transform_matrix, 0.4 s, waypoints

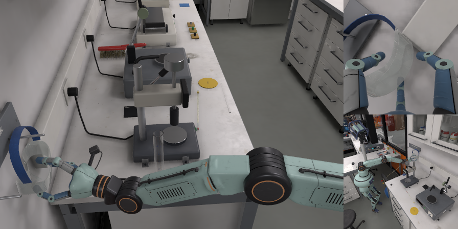R 797 489 1107, 87 47 14, 17 -3 -98, 78, tips 0 -47 147, 41 23 147, -41 23 147. Camera 161 690 1740, 52 -60 -61, -76 -65 -1
matrix: 0.456 0.172 0.873 0.797 -0.883 -0.031 0.468 0.489 0.107 -0.985 0.138 1.107; gripper: 0.078; thumb: 0.000 -0.047 0.147; index: 0.041 0.023 0.147; middle: -0.041 0.023 0.147

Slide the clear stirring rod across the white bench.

matrix: 0.456 0.171 0.873 0.794 -0.883 -0.031 0.468 0.487 0.107 -0.985 0.137 1.107; index: 0.041 0.024 0.147; middle: -0.042 0.024 0.147
